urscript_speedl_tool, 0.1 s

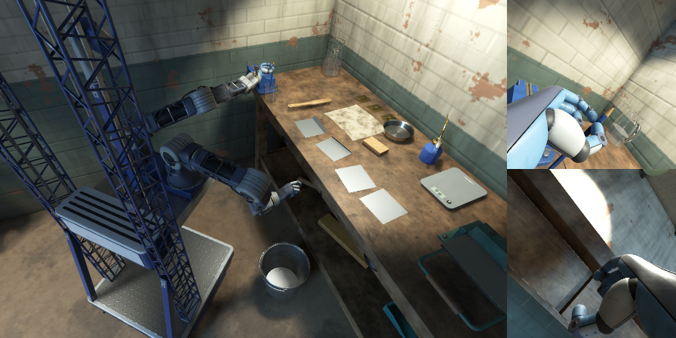R 221 1081 907, 83 46 32, 43 -89 16, 29, tips 14 11 91, 13 68 92, 5 36 63, -8 34 56. L 111 750 1482, 96 -1 27, 28 7 -96, 0, tips 15 -29 90, 16 -43 92, 5 -37 56, -8 -35 49. Camera 1822, 0 72 69, 100 -1 0

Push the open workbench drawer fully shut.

speedl(in_tool([0.000, 0.000, 0.000, 0.00, 0.00, 0.00]), a=5) # right
rq_move(164) # right
set_thumb([0.000, 0.000, 0.000]) # right
set_index([0.000, 0.000, 0.000]) # right
set_middle([0.000, 0.000, 0.000]) # right
set_ring([0.000, 0.000, 0.000]) # right
speedl(in_tool([-0.113, 0.028, -0.002, 0.00, 0.00, 0.00]), a=5) # left
rq_move(255) # left
set_thumb([0.000, 0.000, 0.000]) # left
set_index([0.000, 0.000, 0.000]) # left
set_middle([0.000, 0.000, 0.000]) # left
set_ring([0.000, 0.000, 0.000]) # left
